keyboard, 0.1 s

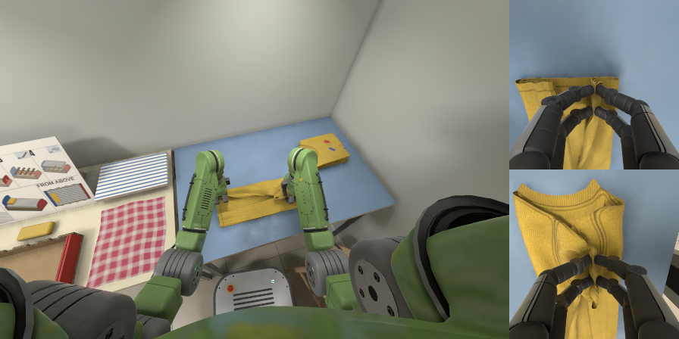R 152 717 345, 0 100 0, 23 0 -97, 0, tips 18 -9 145, 18 7 144, -18 8 144, -18 -8 144. L -143 728 345, 0 100 0, -23 0 97, 0, tips 19 9 145, 18 -7 144, -18 -8 144, -18 8 145. Base. Head -8 56. Camera 1536, 0 83 56, 100 0 0

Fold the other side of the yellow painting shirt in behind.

R> f1 s1 thumb 0 -3 2 index 0 5 4 middle 0 4 4 ring 0 -4 4 L> f1 s1 thumb 0 6 4 index 0 -8 6 middle 0 -8 6 ring 0 8 6
